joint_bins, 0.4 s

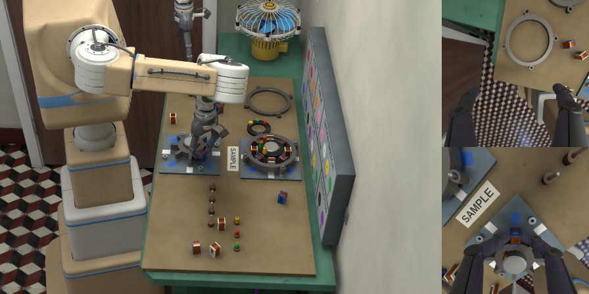R joints 83 14 -113 103 -65 -12 -31, 305 -129 883, -2 4 -100, -88 -48 -1, 14, tips 0 -16 145, 0 15 146. L joints 108 37 -123 119 -64 2 -102, 336 271 987, 0 0 -100, 0 -100 0, 126, tips 0 75 146, 0 -74 147. Torso joints 606. Base. Camera -11 -1384 2049, 21 72 -66, 97 -26 3

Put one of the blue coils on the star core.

128 128 128 128 128 128 128 49 128 104 138 128 161 145 128 128 128 128 128 128 128 255 128 128 128 128 128 128 128 128 128 128
